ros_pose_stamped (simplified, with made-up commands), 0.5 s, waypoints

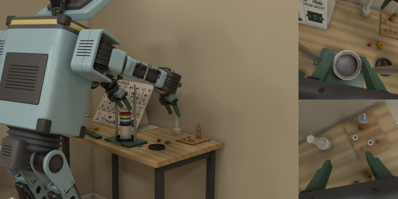R 635 -260 144, 39 -21 -90, -47 -88 0, 72. L 453 -72 189, 59 -16 -79, -25 -97 0, 59. Base. Camera -1219 -1277 570, 83 53 -16, 54 -84 0
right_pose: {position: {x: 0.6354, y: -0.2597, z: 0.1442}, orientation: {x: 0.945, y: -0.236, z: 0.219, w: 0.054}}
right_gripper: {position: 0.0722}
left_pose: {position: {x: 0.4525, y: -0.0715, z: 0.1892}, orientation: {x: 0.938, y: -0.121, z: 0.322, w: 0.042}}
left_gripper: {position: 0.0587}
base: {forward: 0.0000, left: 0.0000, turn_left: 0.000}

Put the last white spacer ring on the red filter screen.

right_pose: {position: {x: 0.6352, y: -0.2596, z: 0.1444}, orientation: {x: 0.945, y: -0.237, z: 0.219, w: 0.054}}
left_pose: {position: {x: 0.4539, y: -0.0719, z: 0.1764}, orientation: {x: 0.938, y: -0.121, z: 0.322, w: 0.042}}
left_gripper: {position: 0.0489}
base: {forward: 0.0001, left: 0.0000, turn_left: 0.000}
